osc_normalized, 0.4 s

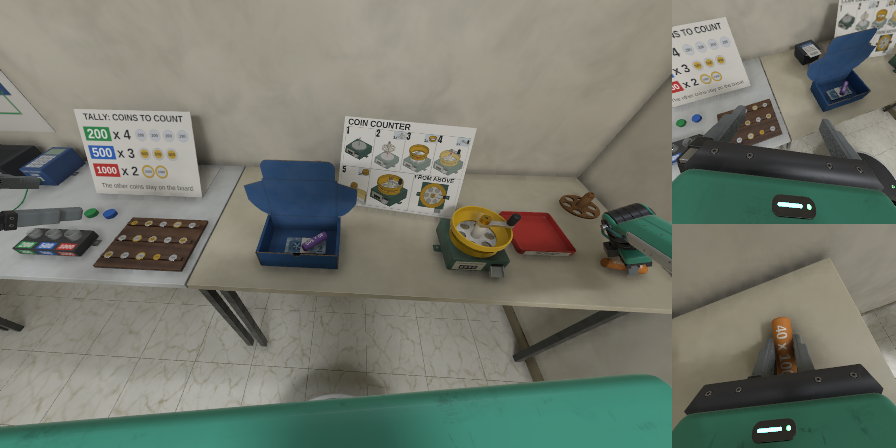R 467 -894 818, -19 -58 -79, -95 31 -1, 26. L 475 453 1163, 70 -36 -61, -55 -82 -14, 110. Base. Head -4 48. Camera 132 -6 1443, 67 -5 -74, -7 -100 0

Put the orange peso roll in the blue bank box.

[0.001, 0.052, 0.352, 0.000, 0.000, 0.000, 1.00, 0.002, -0.003, 0.000, 0.000, 0.000, 0.000, -1.00, 0.000, 0.000, 0.000, 0.000, 0.000]
